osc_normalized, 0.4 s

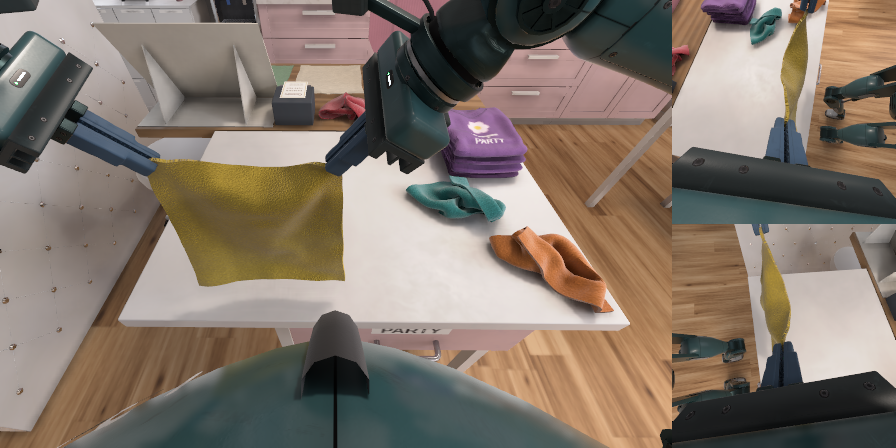R 376 -3 1088, 19 57 -80, 97 0 24, 2. L 377 214 1088, 19 -58 -79, -97 -1 -22, 3. Base. Head 0 49. Camera 107 0 1288, 66 0 -75, 0 -100 0

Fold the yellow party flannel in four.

[-0.073, 0.196, -0.217, -0.004, 0.131, 0.002, 0.98, -0.073, 0.202, -0.219, -0.004, 0.121, -0.007, 1.00, 0.000, 0.000, 0.000, 0.000, 0.000]
